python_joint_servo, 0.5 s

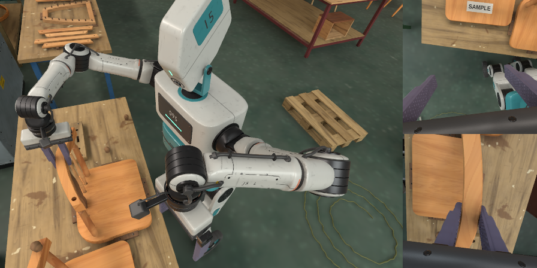R joints 109 30 -98 83 -74 94 159, 512 -150 355, 0 1 -100, 96 -28 0, 30. L joints -8 131 34 100 135 -101 30, 355 336 519, 0 0 -100, 0 -100 0, 128. Torso joints 394. Base. Camera 498 508 1111, -47 -48 -74, -78 62 9
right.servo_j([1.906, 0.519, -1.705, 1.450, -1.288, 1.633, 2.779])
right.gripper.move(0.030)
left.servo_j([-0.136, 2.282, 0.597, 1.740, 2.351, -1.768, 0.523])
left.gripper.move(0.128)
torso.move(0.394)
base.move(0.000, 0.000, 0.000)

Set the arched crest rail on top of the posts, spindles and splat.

right.servo_j([1.848, 0.533, -1.731, 1.489, -1.331, 1.568, 2.795])
right.gripper.move(0.020)
left.servo_j([-0.135, 2.281, 0.597, 1.741, 2.350, -1.768, 0.524])
